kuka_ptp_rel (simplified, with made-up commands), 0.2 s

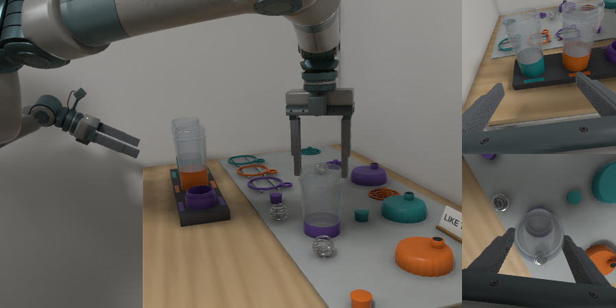R joints 62 106 -78 110 -88 73 6, 324 -668 146, -1 0 -100, -3 -100 0, 84. L joints 40 26 -65 124 30 -54 23, 528 -104 132, 43 -75 -50, -87 -50 0, 128. Torso joints 793. Base. Camera -547 -785 427, 91 32 -26, 32 -95 -7

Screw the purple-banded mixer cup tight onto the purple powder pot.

R: PTP_REL {A1 0.16, A2 0.37, A3 0.50, A4 0.55, A5 -0.03, A6 0.28, A7 -0.49}
R: GRIP(74.2)
